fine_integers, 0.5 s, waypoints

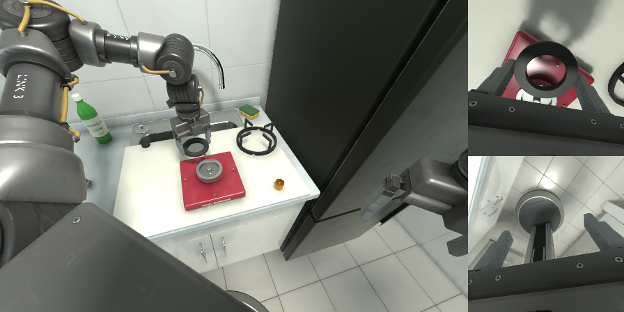R 356 -153 273, 0 0 -100, 0 -100 0, 110. L 466 373 127, 0 1 -100, 90 -45 -1, 90. Base. Head 28 47. Camera 121 38 563, 61 32 -73, 47 -88 0
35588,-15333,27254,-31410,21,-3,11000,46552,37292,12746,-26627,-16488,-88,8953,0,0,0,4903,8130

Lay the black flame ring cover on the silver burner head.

35579,-15361,27233,-31403,22,-14,11000,42751,29717,12480,-26645,-16475,24,7965,-3,0,-5,4890,8130
